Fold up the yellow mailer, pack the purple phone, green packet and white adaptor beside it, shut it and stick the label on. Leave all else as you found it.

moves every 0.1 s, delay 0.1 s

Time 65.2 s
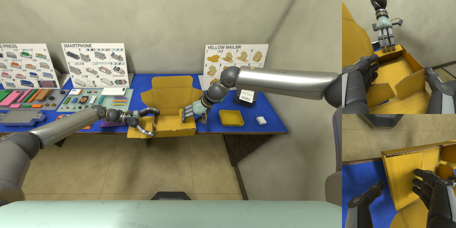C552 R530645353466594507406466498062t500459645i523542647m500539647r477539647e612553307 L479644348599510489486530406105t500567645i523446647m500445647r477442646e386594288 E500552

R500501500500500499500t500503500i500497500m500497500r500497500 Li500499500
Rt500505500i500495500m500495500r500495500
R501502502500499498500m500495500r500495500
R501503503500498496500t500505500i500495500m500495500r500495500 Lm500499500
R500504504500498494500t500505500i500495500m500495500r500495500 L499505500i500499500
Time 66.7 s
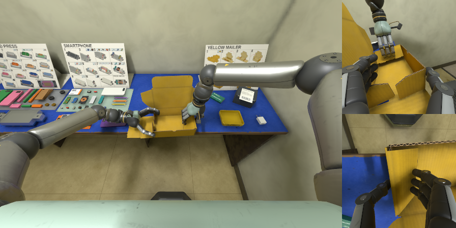C552 R532650356494600507400495494041t500477645i523537647m500535647r477533647e594549317 L479644348599510489486530406107t500569645i523445647m500444647r477442646e386594288 E500552

R502503500500500493500t500505500
R503504500499500494500t500503499i500498500m500498500r500498500
R503504500498500496500t500504498i500497499m500496499r500496499
R503505501497500497500t500505498i500496499m500495499r500495499
R503506502497500498500i500497500
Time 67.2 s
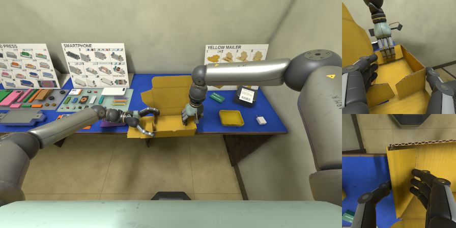C552 R533652357503600505400504494033t500482644i523535646m500533646r477531646e588549319 L479644348599510489486530406107t500569645i523445647m500444647r477442646e386594288 E500552

R503506502497501498500
R502505501497501498500i500498500
R502504501t500502500m500498500r500497500
R501502500499500500500
R501501500i500499500
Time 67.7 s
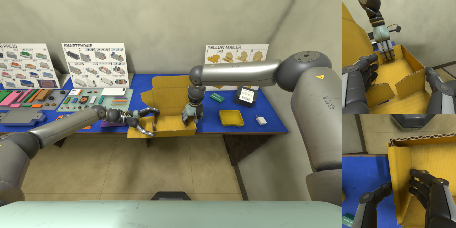C552 R534654357505600500400505494027t500485643i523532646m500530646r477529646e585550320 L479644348599510489486530406107t500569645i523445647m500444647r477442646e386594288 E500552

Rt500502500i500498500m500498500r500497500
R501500500t500503499r500496500
Rt500504499i500498500m500497500
Rt500504499i500497500m500497500r500495500
Rt500505499i500497500m500496500r500495500
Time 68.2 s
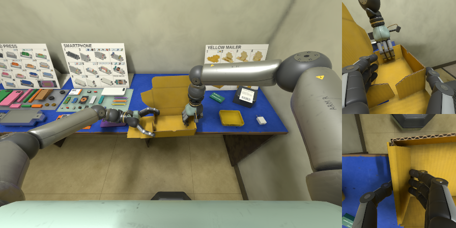C552 R534654357505600500400505494024t500487643i523530646m500528646r477527646e585550320 L479644348599510489486530406107t500569645i523445647m500444647r477442646e386594288 E500552

Rt500506498i500497499m500496499r500494499
R501500500500500501500t500507498i500497500m500495500r500493499
R501500500500500503500t500508497i500496499m500495499
R501500500500500505500t500509497m500495499r500492499
R501500500499500506500t500510496i500496499m500494498r500491498
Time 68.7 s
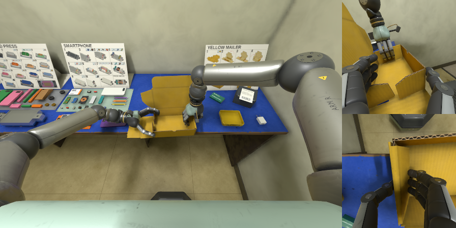C552 R534654357501600500400501494020t500488643i523527646m500527646r477526647e588550319 L479644348599510489486530406107t500569645i523445647m500444647r477442646e386594288 E500552

R501500499499500506500t500510496m500493499
R501500499500500505500t500511495i500495499r500490497
R500500499500500504500t500512495m500493498
hold
Rt500513494i500494499m500492498r500489497
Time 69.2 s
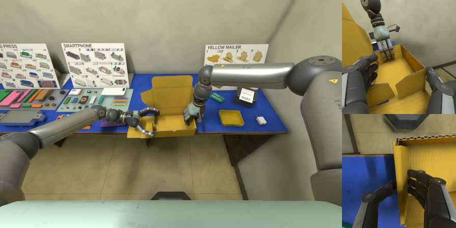C552 R534654357493600500400493493019t500489643i523526646m500526646r477525646e592551317 L479644348599510489486530406107t500569645i523445647m500444647r477442646e385594288 E500552

R500500500
Rt500514493i500494499m500491498r500488497
hold
Rt500516493i500493499m500490498r500488497
hold
Rt500517491i500492498m500490497r500487496
hold
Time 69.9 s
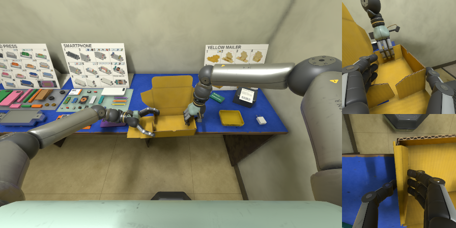C552 R534654357493600499400493493018t500490643i523525646m500525646r477525647e593551317 L479644348599510489486530406107t500569645i523445647m500444647r477442646e385594288 E500552

hold
hold
R500499500500500501500
R500499500500500502500
R499499500500501504500
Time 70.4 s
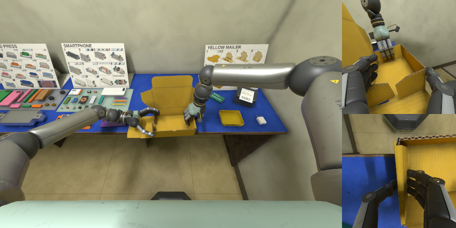C552 R535654357492600499401492493016t500490643i523524646m500524646r477524646e593552317 L479644348599510489486530406107t500569645i523445647m500444647r477442646e385594288 E500552

R500498500500501506500
R500498500500500507500
R500498499500500507500t500516492i500493498m500490497r500487496 Lr500502501
R499498499500500505500
hold
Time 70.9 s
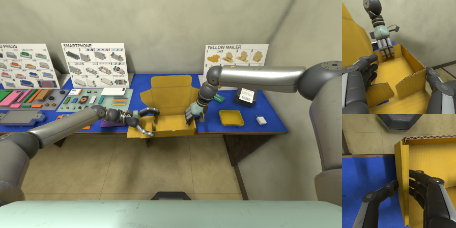C552 R535653357482598499402482494011t500493641i523522645m500522645r477521646e600553314 L478644348599511489486530406107t500569645i523445647m500444647r477441646e385593288 E500552

R498500500500500499500
R497500500500500496500
R497500500500500494500t500514494i500495499r500489497
R497500499501500493500
R497500499501500494500t500515493i500495499
